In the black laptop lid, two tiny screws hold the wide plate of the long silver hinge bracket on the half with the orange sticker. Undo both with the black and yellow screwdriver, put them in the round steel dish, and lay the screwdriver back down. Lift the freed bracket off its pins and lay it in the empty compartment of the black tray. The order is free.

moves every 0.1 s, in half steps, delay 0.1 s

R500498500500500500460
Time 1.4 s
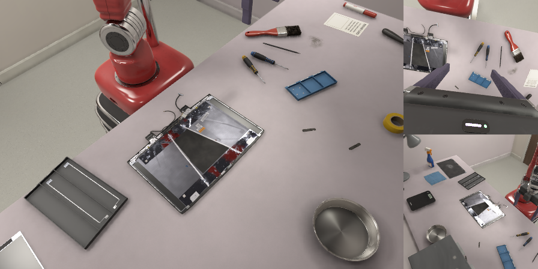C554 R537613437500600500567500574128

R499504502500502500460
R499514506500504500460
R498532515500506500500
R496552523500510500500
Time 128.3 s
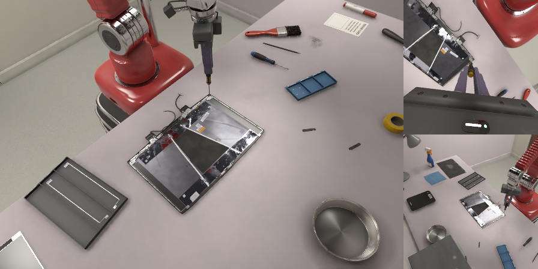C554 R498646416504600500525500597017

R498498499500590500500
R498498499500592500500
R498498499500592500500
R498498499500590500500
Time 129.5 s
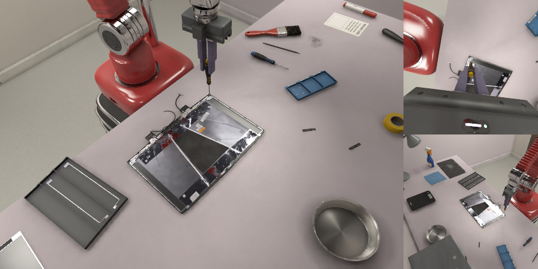C554 R497646415498600497572499431017

R498500503500598500500
R499500502500598500500
R499502502500598500500
R499502502500598500500
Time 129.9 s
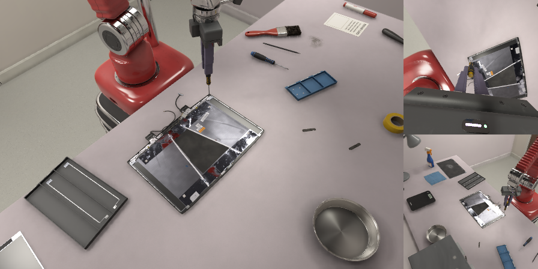C554 R497646415496600500507500400017

R499502502500574500500
R500504500498534499500
R500504500
R500504500500500500500
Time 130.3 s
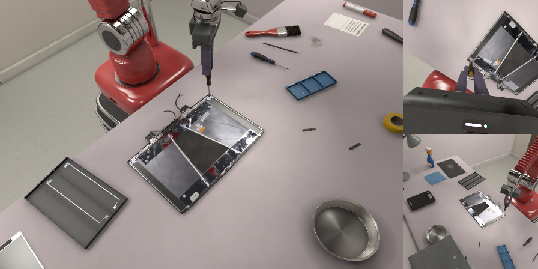C554 R497648416497600500474499404017

hold
hold
hold
R499500502
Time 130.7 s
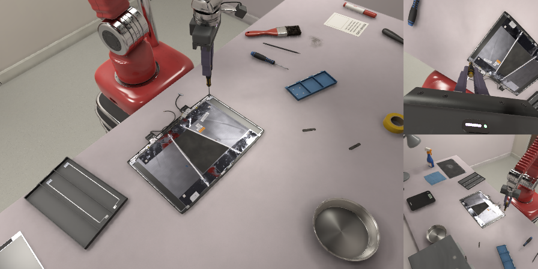C554 R497648416496600501474500404017

hold
R497502501
R497504501500492500500
R497504501500458500500
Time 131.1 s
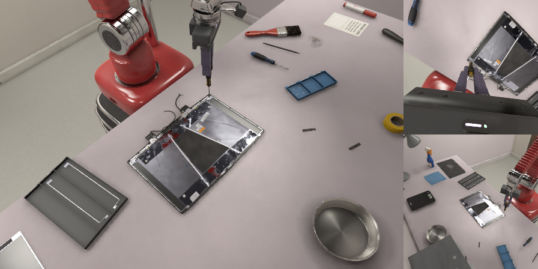C554 R497648416497600500476500403017

R498504499502420501500
R498504499501404503500
R501502498499400502500
R500502500500400500500
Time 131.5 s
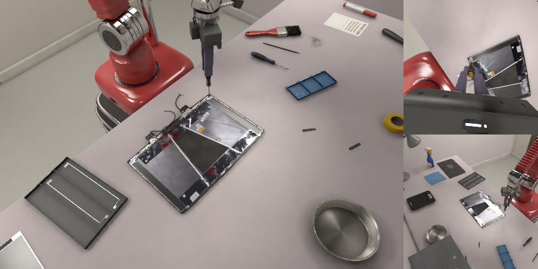C554 R497648415497600498540500408017

R501502498500402500500
R501502498500404500500
R501502498500404500500
R503502499500404500500
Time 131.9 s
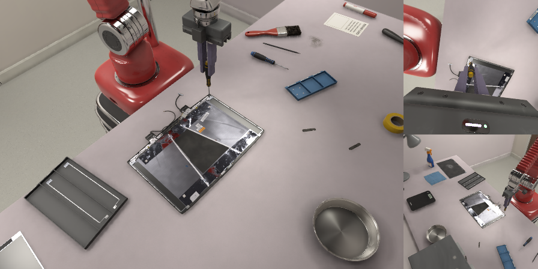C554 R497648415499600496590500457017

R503502499500404500500
R502502501500406500500
R502502501500408500500
R502502501500408500500
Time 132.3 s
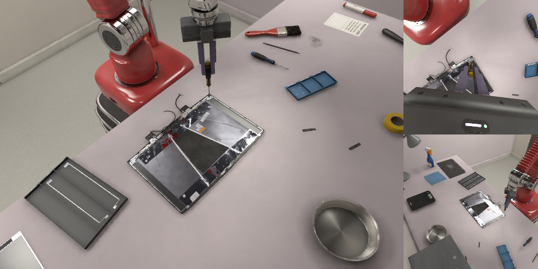C554 R498648415501600496597500525017

R502502501500408500500
R502502501501408498500
R501502503501408498500
R501502503500408500500
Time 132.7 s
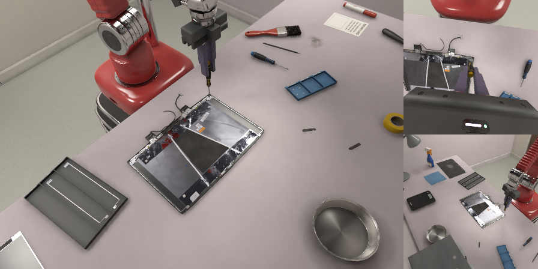C554 R498648415503600498559500581017

R501502503500408500500
R501502503502408501500
R501502503500408500500
R500502504501408498500
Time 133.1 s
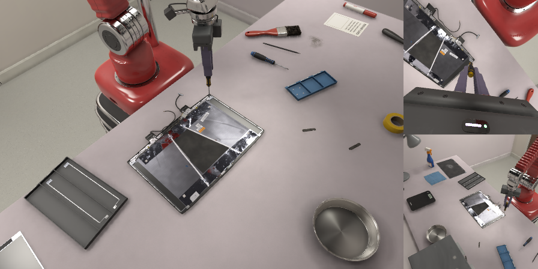C554 R498648416503600500495500600017

R498502503503408499500
R498502503502408501500
R498502503502406501500
R498502503502404501500
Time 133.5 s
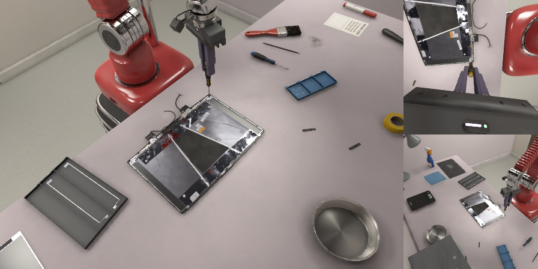C554 R498648416503600502432500574017

R496502502502404501500
R496502502502404501500
R497504501502404501500
R497504501502402501500
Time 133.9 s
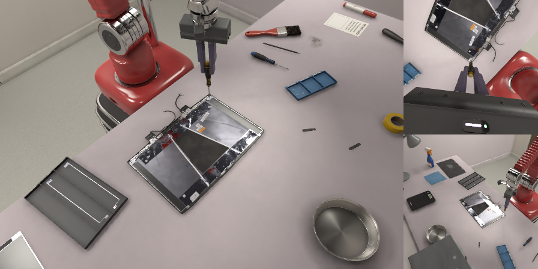C554 R498648416500600503401500511017

R497502501502400501500
R497502501500400500500
R497504501500400500500
R497504501502424501500
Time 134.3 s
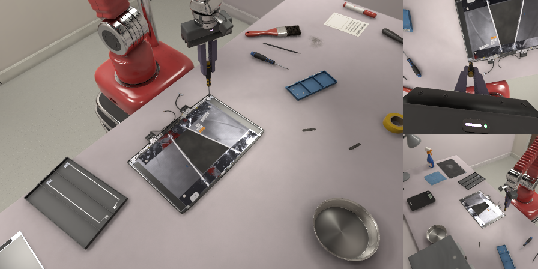C554 R497648416498600502419500441017

R498502499502464501500
hold
hold
hold
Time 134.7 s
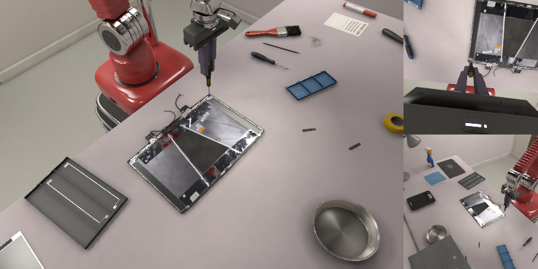C554 R497648416497600503429500429017

hold
hold
hold
hold
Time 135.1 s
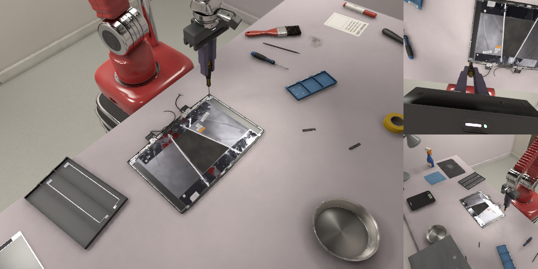C554 R497648416497600503429500429017

hold
R499494502
R499484502500506500500
R499484502500542500500
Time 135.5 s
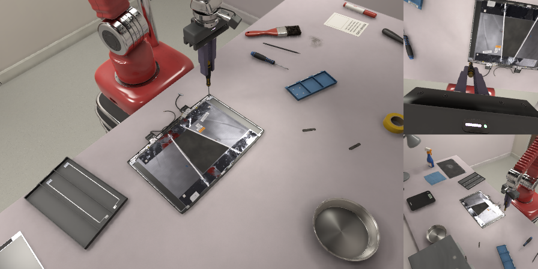C554 R497647416497600503428500431017

R502490501500580500500
R502496501500596500500
R502498501499598502500
R502498501499596502500
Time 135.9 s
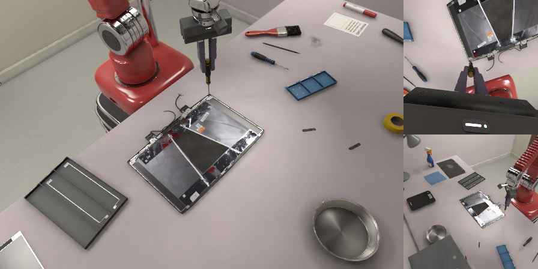C554 R497646416499600504401500489017

R503498499498596499500
R502498501498596499500
R500498500500594500500
R501498498500594500500
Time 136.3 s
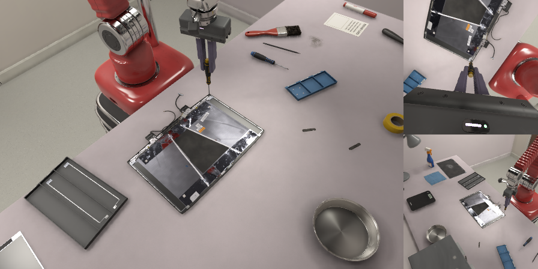C554 R498646416502600503424500564017

R501496498500594500500
R501496498500592500500
R501498498500590500500
R501498498500590500500
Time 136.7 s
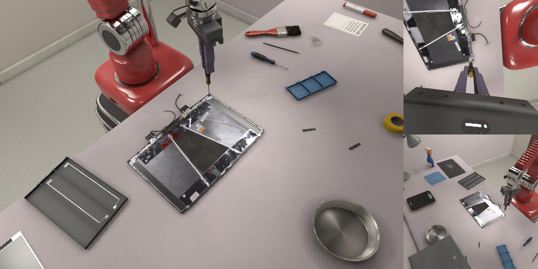C554 R498646416504600501474500597017

R501498498500590500500
R500498500500592500500
R500498500500592500500
R498498499500590500500
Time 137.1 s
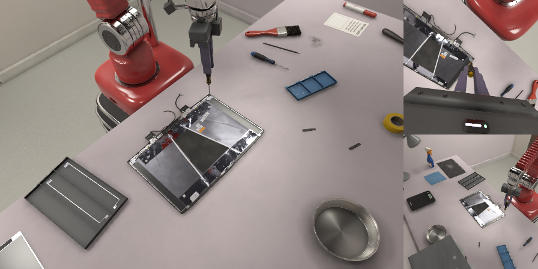C554 R498646416504600499541500591017

R499498497500590500500
R498498499500592500500
R498498499500592500500
R498498499500590500500
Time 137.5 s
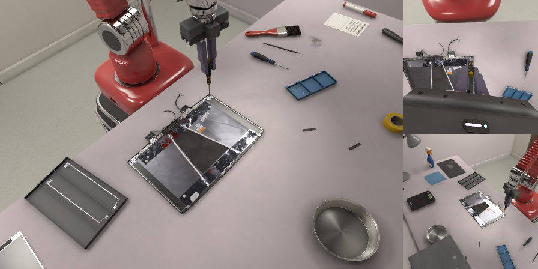C554 R498646415502600497590500544017

R498496499500590500500
R498496499500590500500
R498498499500592500500
R499498502500594500500
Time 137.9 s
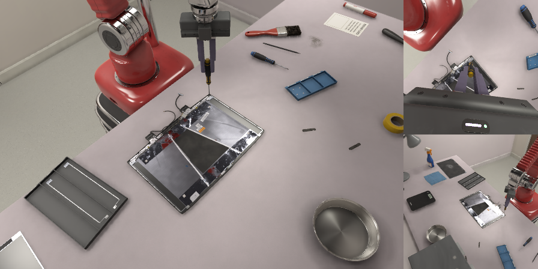C554 R498646415499600497595500469017

R499498502500594500500
R497498501500594500500
R497498501500596500500
R499498502498598499500
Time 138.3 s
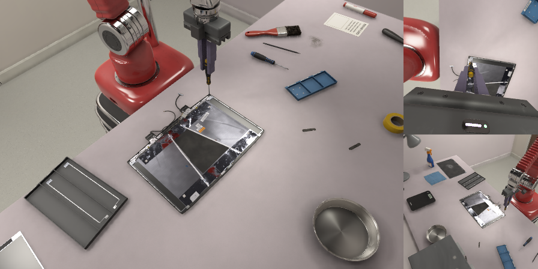C554 R497646415497600498551500414017

R499500502497598501500
R499502502500598500500
R499504502500598500500
R499504502500574500500
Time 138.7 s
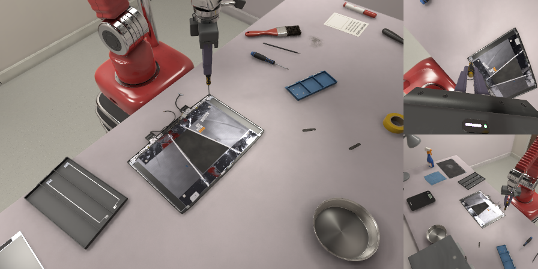C554 R497647416496600500489500401017

R499504502500534500500
R500504500
R500502500
R500502500
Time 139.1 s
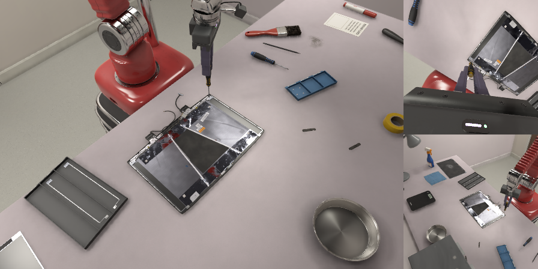C554 R497648416496600501474500403017

hold
hold
hold
hold
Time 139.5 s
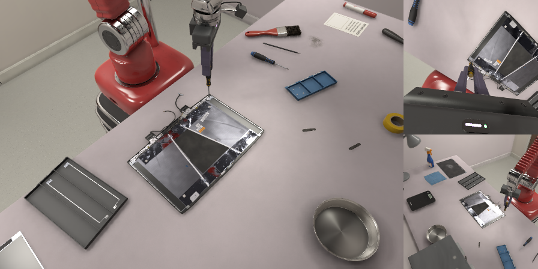C554 R497648416496600501474500403017

hold
hold
hold
hold
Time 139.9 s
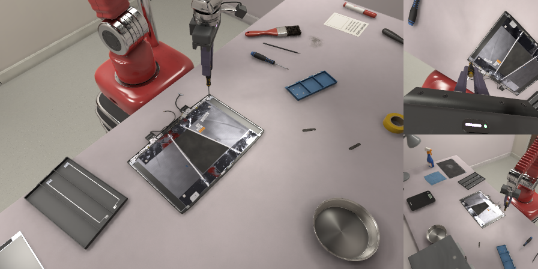C554 R497648416496600501474500403017

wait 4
R500504500500494500500
R501504498500458500500
R499504497500420500500
R499504497500404500500
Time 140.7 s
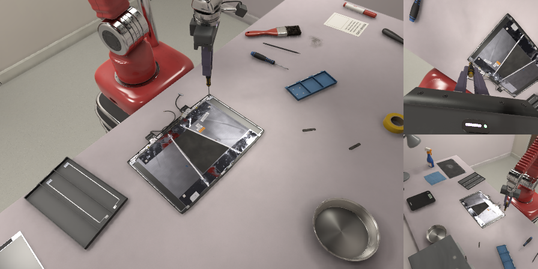C554 R497648416496600500495500400017

R501504498498400499500
R501502498500400500500
R501502498500402500500
R501502498500404500500
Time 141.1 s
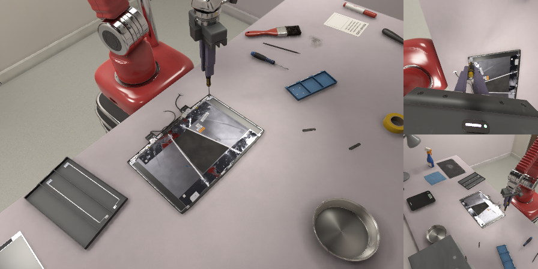C554 R497648415497600498563500422017

R501502498498404499500
R503504499500404500500
R503504499500404500500
R502502501501406498500
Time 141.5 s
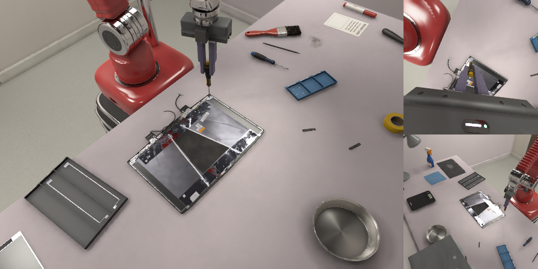C554 R498648415499600496600500491017

R502504501501408498500
R502504501500408500500
R502504501500408500500
R501504503501408498500
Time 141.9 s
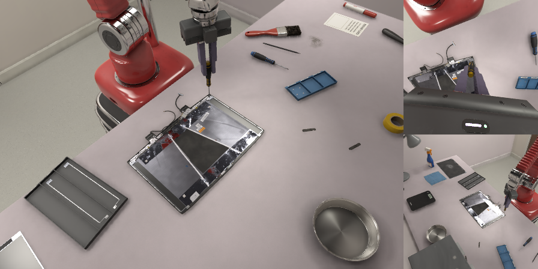C554 R498648415502600497587500549017

R501504503501408498500
R501504503501408498500
R501504503501408498500
R501504503500408500500
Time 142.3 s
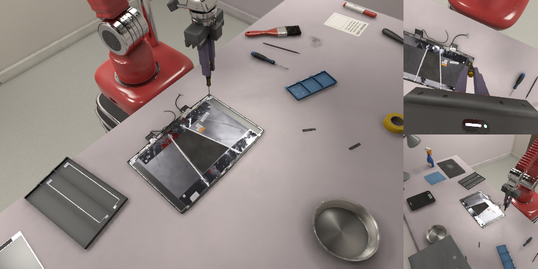C554 R498648415504600499537500593017

R501504503500408500500
R500504504501408498500
R498504503501406498500
R498504503500406500500
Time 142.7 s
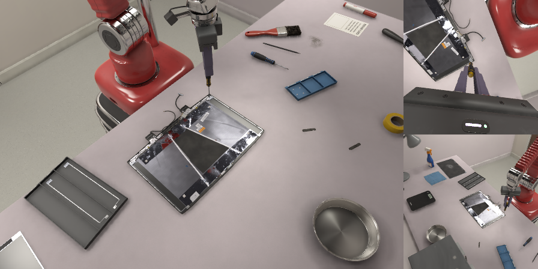C554 R498648416504600501461500592017

R499504502502408501500
R499504502502406501500
R498504503502404501500
R496504502500404500500
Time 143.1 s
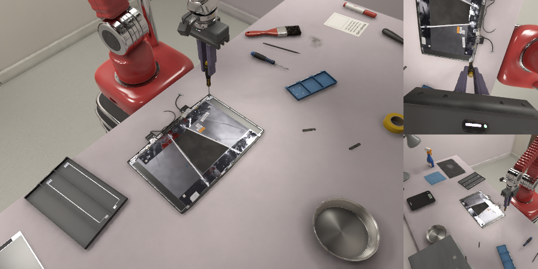C554 R498648416501600503411500545017

R496504502502404501500
R497504501502402501500
R497504501502400501500
R497504501502398501500
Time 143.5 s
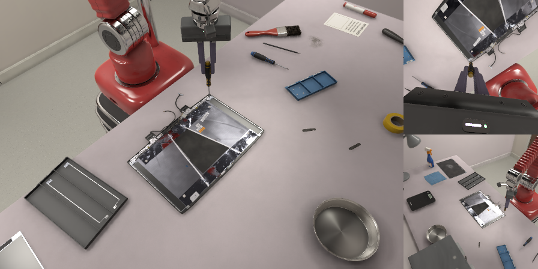C554 R498648416499600503401500484017

R497504501500400500500
R497504501500426500500
R498504499500464500500
hold
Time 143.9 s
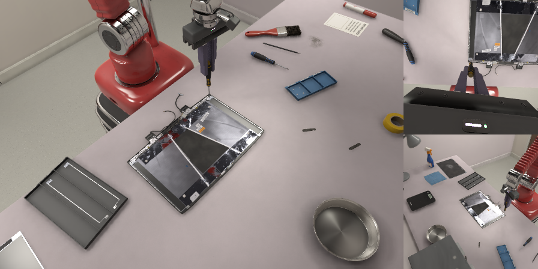C554 R497648416497600502428499431017

hold
R499504502500500500500
hold
hold
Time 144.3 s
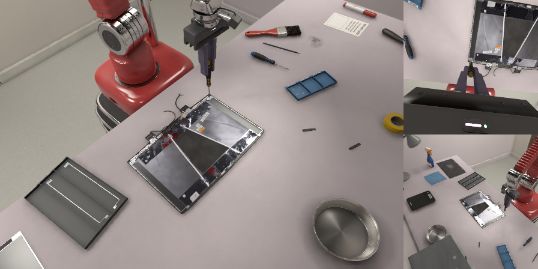C554 R497648416497600502429500429017

R498498499
R498488499
R499484502500526500500
R501486503500566500500
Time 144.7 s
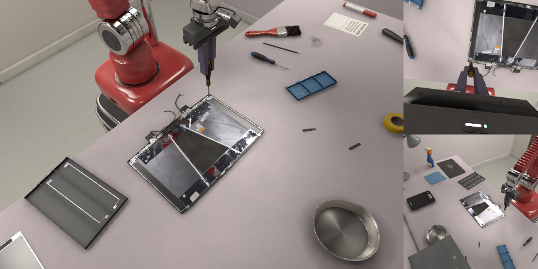C554 R497646416497600503424500435017

R502492501500592500500
R502496501500598500500
R502498501499598502500
R502498501499596502500
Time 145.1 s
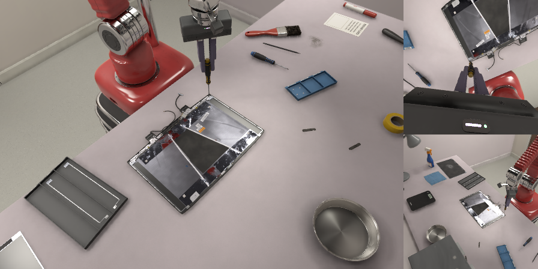C554 R497646416500600504400500500017

R503498499500596500500
R503498499500596500500
R501498498500594500500
R500498500498592499500
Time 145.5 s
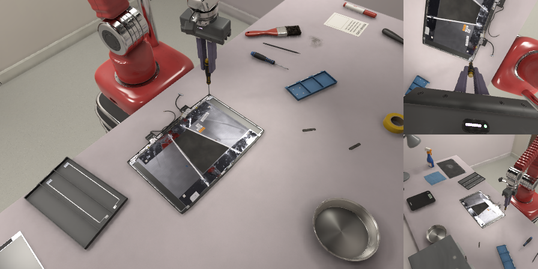C554 R498646416502600503425499566017

R500498500498592499500
R501498498500592500500
R501498498500592500500
R501498498500590500500
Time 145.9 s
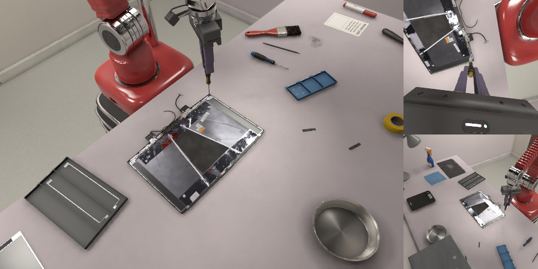C554 R498646416504600501485500599017

R501496498500590500500
R501498498500590500500
R498498499500590500500
R498498499500592500500
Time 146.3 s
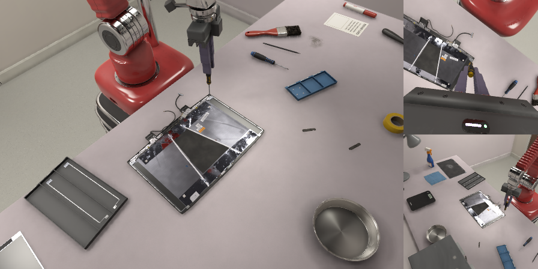C554 R498646415504600498550500587017

R498496499500592500500
R498498499500590500500
R498498499500590500500
R498498499500592500500
